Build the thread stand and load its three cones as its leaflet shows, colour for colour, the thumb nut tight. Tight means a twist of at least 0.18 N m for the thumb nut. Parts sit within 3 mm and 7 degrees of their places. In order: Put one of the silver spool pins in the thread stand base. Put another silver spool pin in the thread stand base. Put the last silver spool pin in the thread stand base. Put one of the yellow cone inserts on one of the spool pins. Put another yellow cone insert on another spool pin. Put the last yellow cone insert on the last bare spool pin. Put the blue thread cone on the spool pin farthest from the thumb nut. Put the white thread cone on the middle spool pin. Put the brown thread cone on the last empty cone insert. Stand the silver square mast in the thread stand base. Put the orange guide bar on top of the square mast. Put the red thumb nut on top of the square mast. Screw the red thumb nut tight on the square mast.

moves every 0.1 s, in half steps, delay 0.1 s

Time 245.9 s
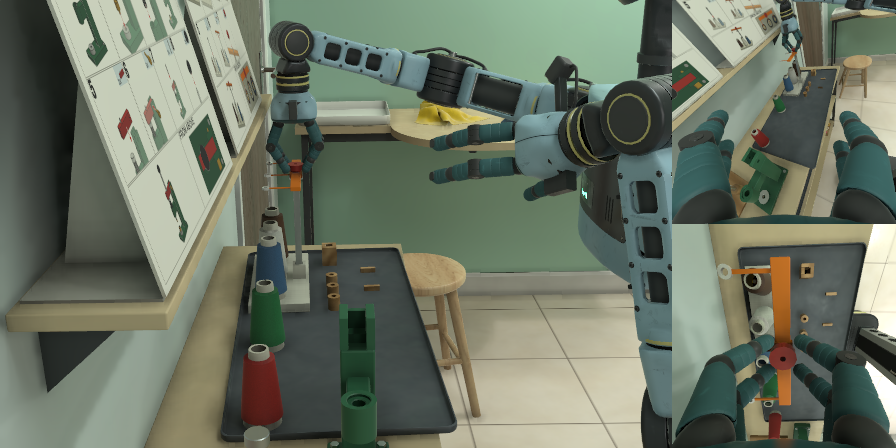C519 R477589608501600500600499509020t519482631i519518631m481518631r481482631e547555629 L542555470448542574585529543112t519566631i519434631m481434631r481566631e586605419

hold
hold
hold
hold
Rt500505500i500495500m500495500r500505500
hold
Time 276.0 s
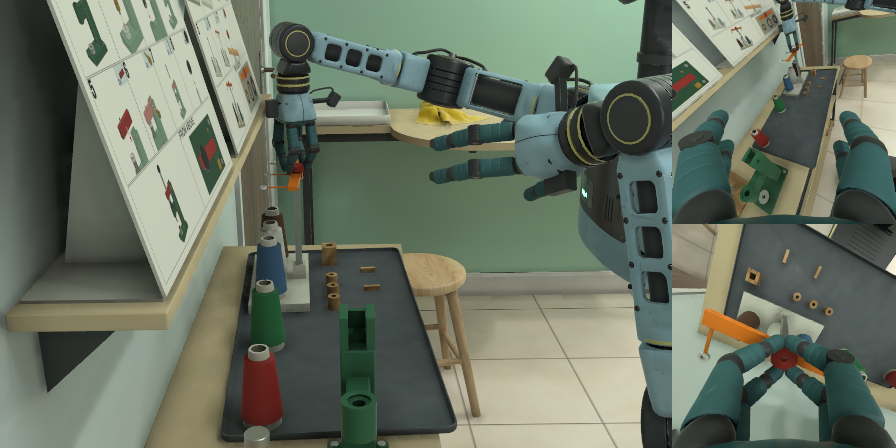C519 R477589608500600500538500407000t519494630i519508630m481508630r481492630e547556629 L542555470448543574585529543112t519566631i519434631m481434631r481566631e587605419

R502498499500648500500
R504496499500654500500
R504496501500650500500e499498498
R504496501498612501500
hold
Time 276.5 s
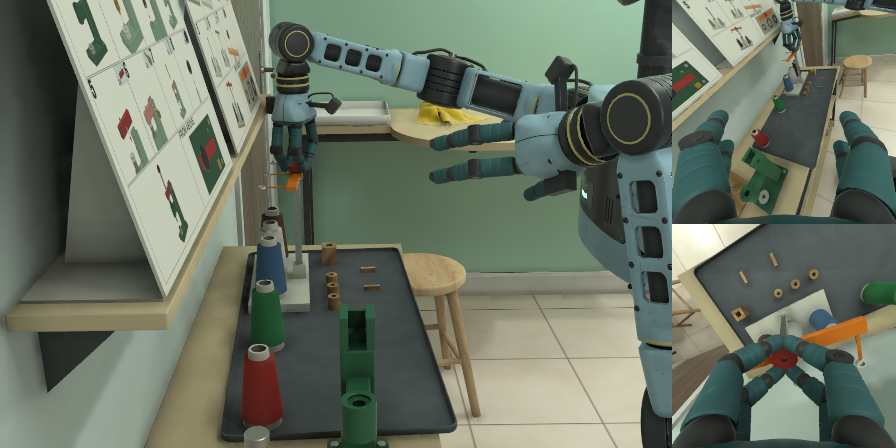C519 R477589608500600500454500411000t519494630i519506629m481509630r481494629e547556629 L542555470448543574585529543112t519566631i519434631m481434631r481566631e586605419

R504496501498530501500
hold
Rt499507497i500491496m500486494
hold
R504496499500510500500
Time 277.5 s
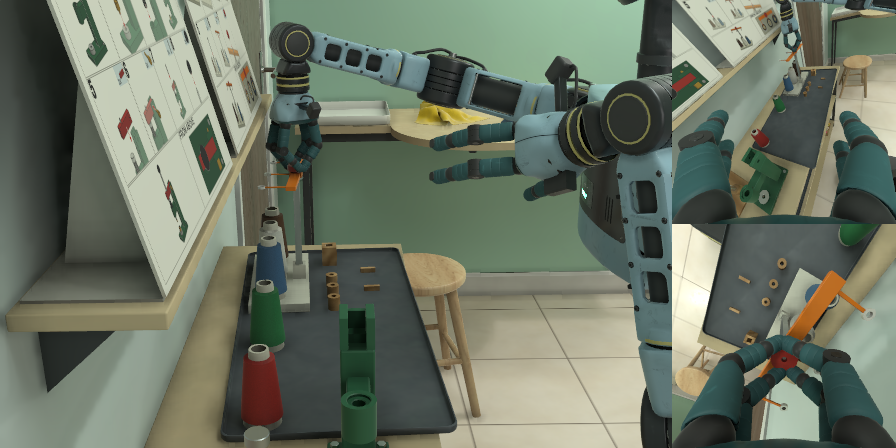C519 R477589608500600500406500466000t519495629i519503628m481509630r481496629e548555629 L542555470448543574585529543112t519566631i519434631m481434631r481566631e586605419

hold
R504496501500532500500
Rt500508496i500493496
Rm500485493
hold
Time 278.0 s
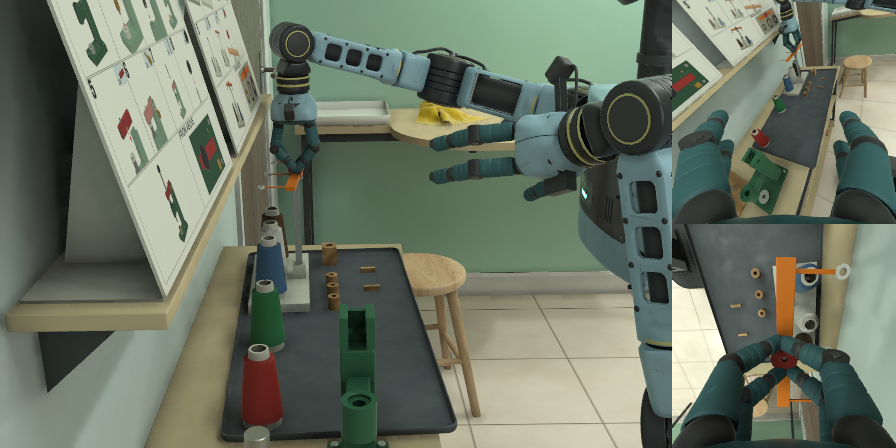C519 R477589608500600500400500501000t519494630i519502628m481509630r481496629e548555629 L542555470448543574585529543112t519566631i519434631m481434631r481566631e586605419

Rt499509496
R503496501499502498500
R503496501499492498500
R503496501500478500500
R503496501500468500500
R503496501500464500500
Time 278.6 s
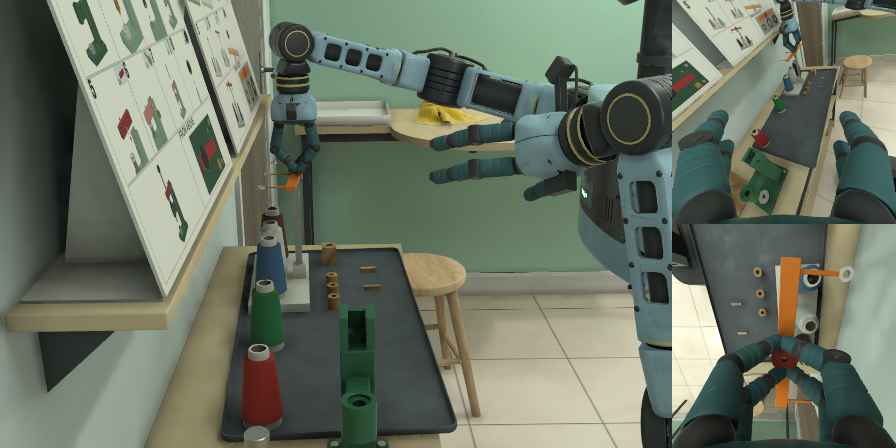C519 R477589608500600500400500494000t519493630i519503628m481508630r481496629e548555629 L542555470448542574585529543112t519566631i519434631m481434631r481566631e586605419

R504496501500472500500
hold
Rr500511494
Ri500490495
hold
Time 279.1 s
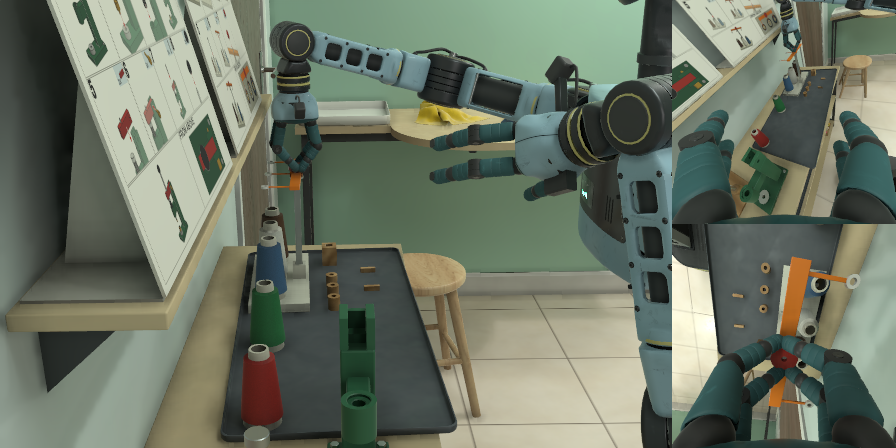C519 R477589608500600500402500480000t519493630i519504628m481507630r481494630e548555629 L542555470448542574585529543112t519566631i519434631m481434631r481566631e586605419

R502498499
Rm500488494
Rt499503498i500497498m500495497r500504497
Rt499490500i500511501m500508500r500491500
Rt499482501i500520503m500517502r500482502
Rt499481501i500521503m500519502r500480502
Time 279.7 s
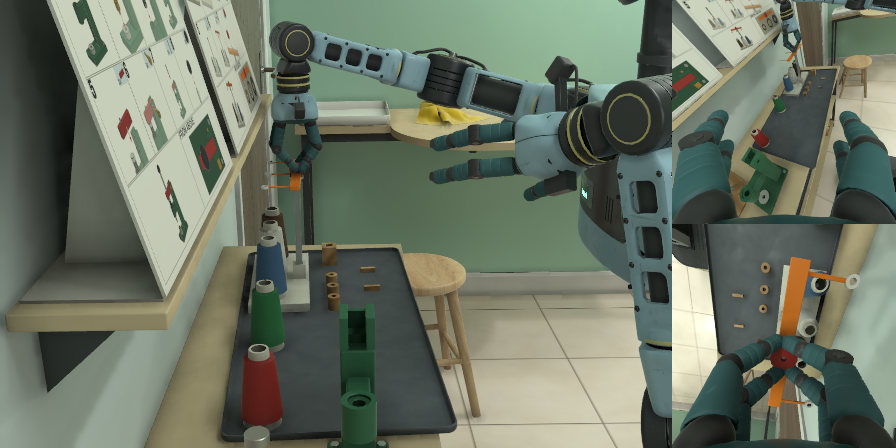C519 R477589608500600500402500480000t519492630i519506628m481508629r481492629e547555629 L542555470448542574585529543112t519566631i519434631m481434631r481566631e586605419

Rt500488501i500519502m500516501r500484501
Rt500496500i500508501m500507500r500493500
Ri500502500m500501500r500499500
R503496501t500501500
R503478501500498500500i500498500
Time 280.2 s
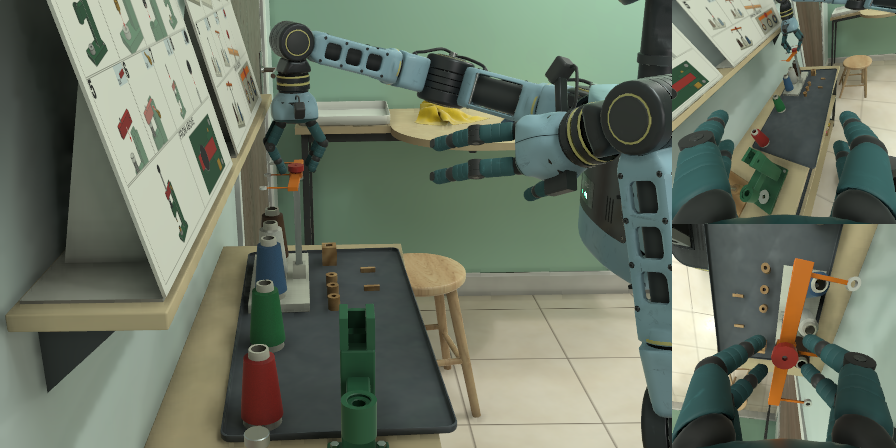C519 R477589608500600500402500480037t518474631i519527631m481527631r481474631e547555629 L542555470448542574585529543112t519566631i519434631m481434631r481566631e586605419

R508460497503494501500
R530462489510478503500
R559478476517458506500e530494536
R584512463525440510500e543506554
R593538457528432511500e549516559
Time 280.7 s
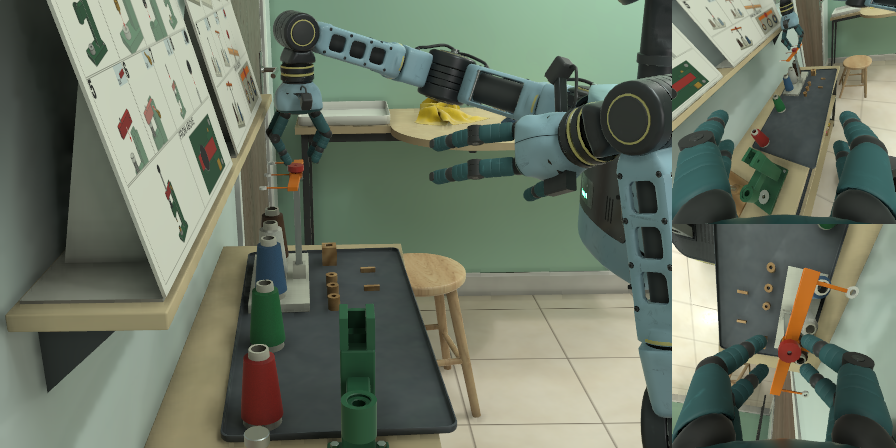C519 R480584606498600503404499471035t518475631i519526631m481526631r481474631e549554630 L542555470448542574586529543112t519566631i519434631m481434631r481566631e586605419

R574542464521446510500
hold
R522514490
hold
hold
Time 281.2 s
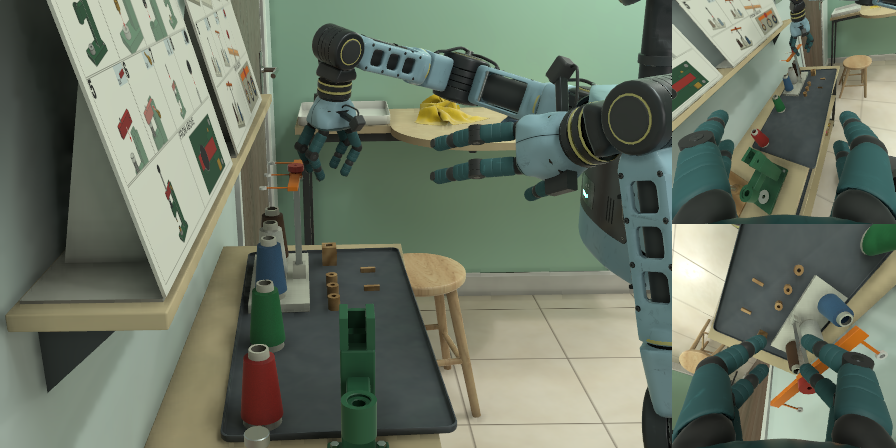C519 R492589601489598514418499443035t518475631i519525631m481526631r481474631e556556638 L542555470448542574585529543112t519566631i519434631m481434631r481566631e586605419

hold
R519536482509472507500t500505500i500495500m500495500r500505500
R530574466519446517500
R533610452524424525500t500505500i500495500m500494500r500505500
R529628445524416530500t500505500i500495500m500494500r500505500
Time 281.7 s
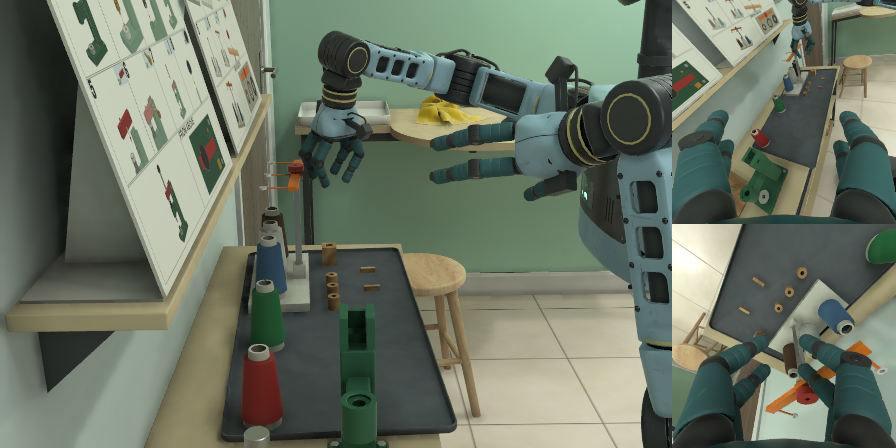C519 R493594599485597517424499434028t518478631i519522631m481523631r481478631e557558640 L542555470448542574585529543112t519566631i519434631m481434631r481566631e586605419

R524636442520416531500t500505500i500495500m500495500r500505500e529544528
R520640439516418532500t500505500i500495500m500494500r500505500e525542523
R523640440512420532500t500505500i500495500m500494500r500505500
R526636442507424531500t500505500i500495500m500494500r500505500
R527616452504432528500t500504500i500495500r500505500
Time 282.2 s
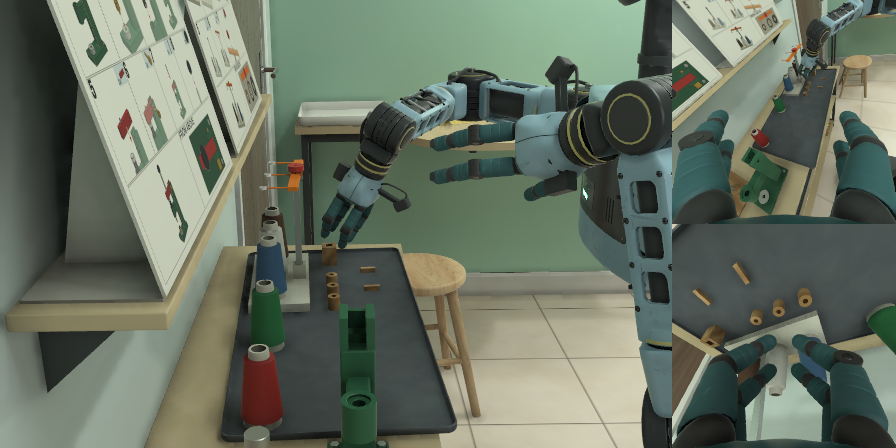C519 R496619588456589515469500405014t518486631i519516631m481515631r481484631e562566644 L542555470448543574586529543112t519566631i519434631m481434631r481566631e586605419

R522590462500444523500t500504499i500494498m500494498r500505498
R515556477499462515500t500512495i500482492m500482492r500517492
R509530488t500504498i500493497m500493497r500506497
Rt500508496i500488494m500488494r500513494
Rt500497502i500504502m500505502r500497502
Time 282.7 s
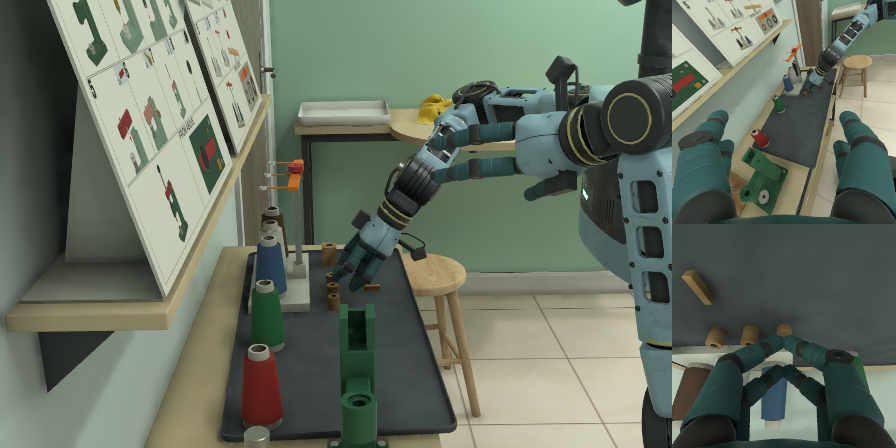C519 R500636581442581498504500400000t518493629i519506629m481505629r481493629e567573647 L542555470448542574585529543112t519566631i519434631m481434631r481566631e586605418

hold
Rr500497502
R501500502
R496510501t500499500
R492522501
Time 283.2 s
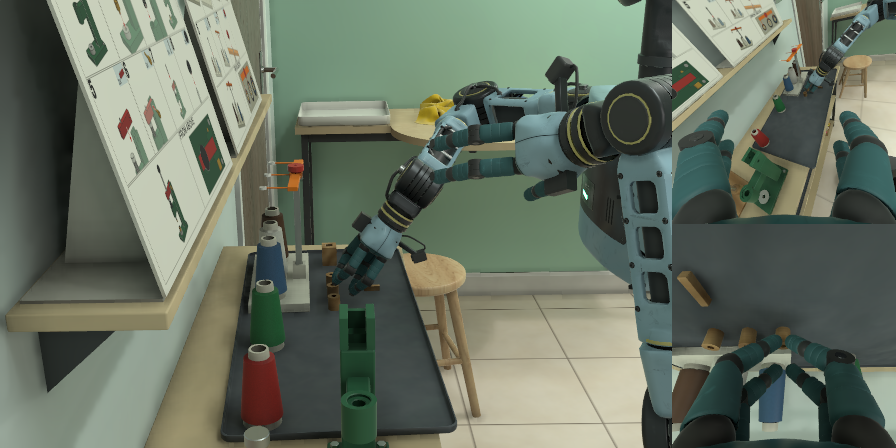C519 R500636581442581497504500400002t518491631i519509630m481510631r481490631e567573647 L542555470448542574585529543112t519566631i519434631m481434631r481566631e586605418

R487528500
R485528499
R481518501
R477510500
R474502499
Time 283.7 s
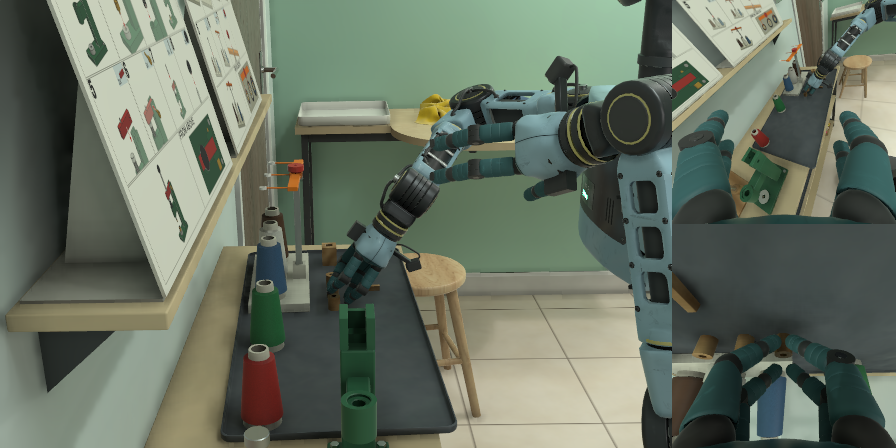C519 R497641581442581497504500400003t518490631i519509630m481510631r481490631e565574646 L542555470448543574585529543112t519566631i519434631m481434631r481566631e586605418

R470500500
R470498500
R466498500499500503500
R468498501i500500501
hold
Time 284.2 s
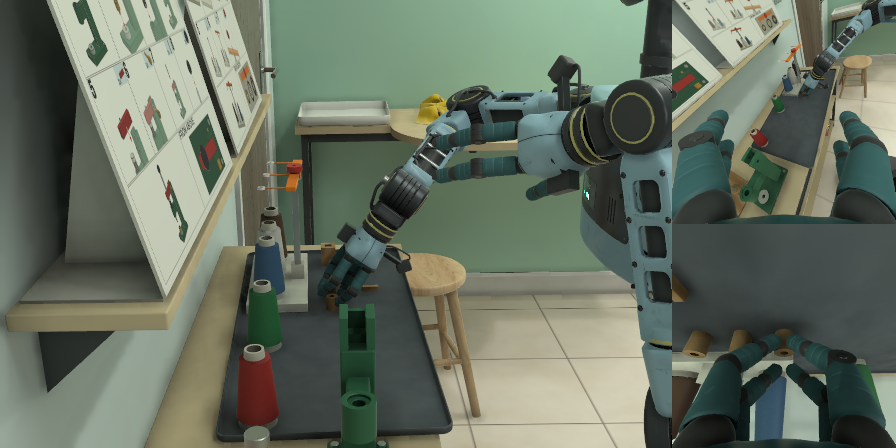C519 R492641581442582497504500400005t519489631i519511631m481510631r481490631e562575644 L542555470448542574585530543112t519566631i519434631m481434631r481566631e586605418

hold
Rt500501500
Ri500498500
Rt499501500
R496498501t499495500i500504500m500506500r500494500
R507488502t499480499i500518499m500518500r500482500
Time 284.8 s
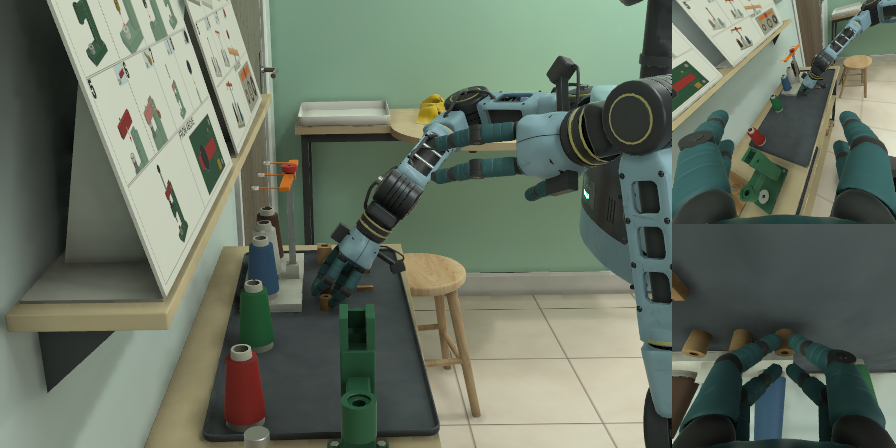C519 R490641580442581497504499400006t519489631i519511632m481510631r481490631e562575644 L542555470448542574585529543112t519566631i519434631m481434631r481566631e586605418

R520474501500500500500t500472498i500527498m500522500r500478500
R532444501501500491500t500481499i500524498
R539416503500500483500t500494500i500510499
R539398501501500474500i500500501e505452507
R534392500502500465500t500502501i500496501
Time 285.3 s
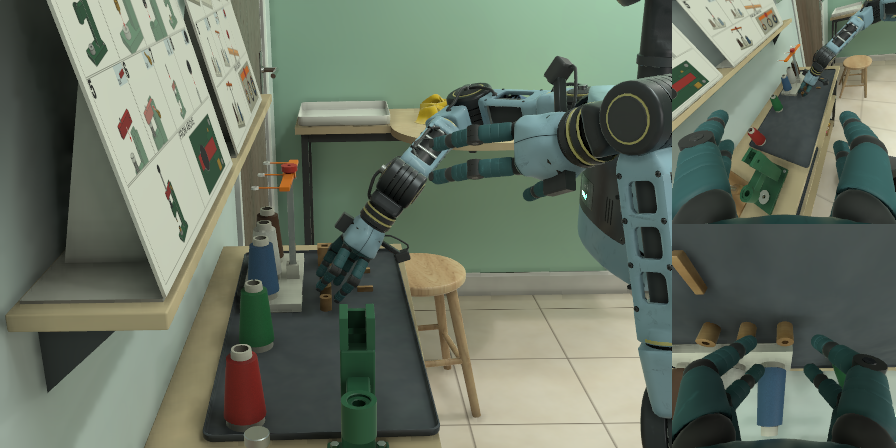C519 R493635581444583497504500400056t518464630i519537630m481531631r481469631e564572646 L542555470448542574585529543112t519566631i519434631m481434631r481566631e586605418

R529402498502498465500
R523418498502498470500
R516444498
hold
hold
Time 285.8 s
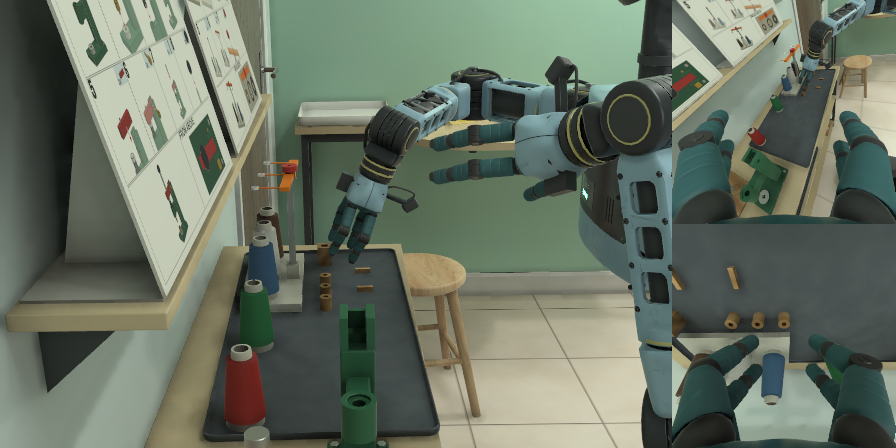C519 R499618581461592498505500400051t518466631i519533631m481533631r481467631e563565645 L542555470448542574585529543112t519566631i519434631m481434631r481566631e586605419

hold
hold
hold
hold
hold
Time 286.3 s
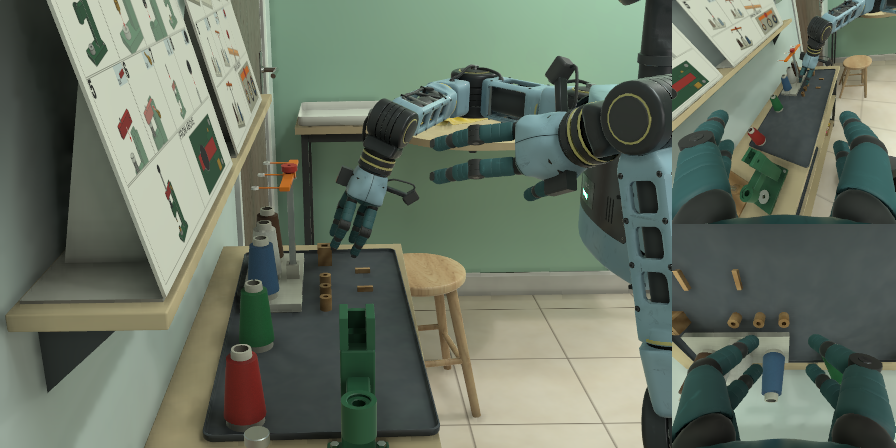C519 R499616581463593498505500400050t518466631i519533631m481533631r481467631e563564645 L542555470448542574585529543112t519566631i519434631m481434631r481566631e586605419

hold
hold
hold
hold
hold
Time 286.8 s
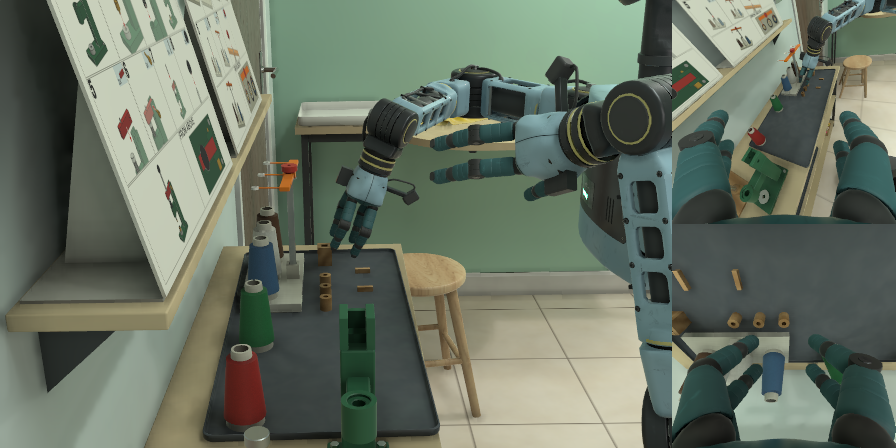C519 R499616581463593498505500400050t518466631i519533631m481533631r481467631e563564645 L542555470448542574585529543112t519566631i519434631m481434631r481566631e586605419

done
